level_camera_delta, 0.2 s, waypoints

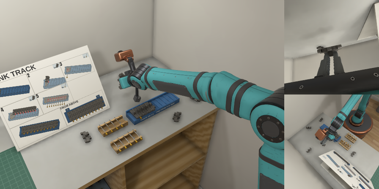R -86 742 989, -40 62 67, -86 0 -51, 11. Camera 824, 0 64 77, 100 0 0

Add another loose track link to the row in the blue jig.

R516495490501519499489
